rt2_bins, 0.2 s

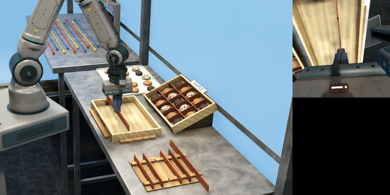R 322 -236 918, 1 0 -100, -94 35 -1, 2. Base. Camera -678 -1529 1706, 61 68 -41, 76 -65 4

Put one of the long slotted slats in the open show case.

0 128 128 125 128 128 128 255 128 128 128
